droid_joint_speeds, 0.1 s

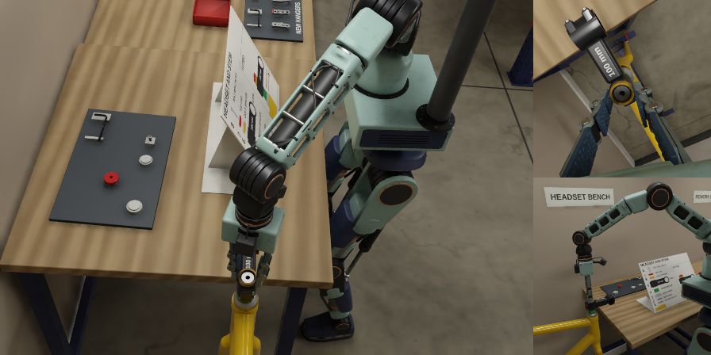R joints -70 48 -21 74 18 60 155, 354 509 182, 0 0 -100, -95 31 1, 34. Torso joints 436. Base. Camera 427 1128 1167, -9 -65 -75, -100 5 8

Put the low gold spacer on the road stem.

[0.01, 0.01, 0.00, -0.01, 0.00, 0.00, 0.00, 0.99, -0.001, 0.000, 0.000, 0.00]
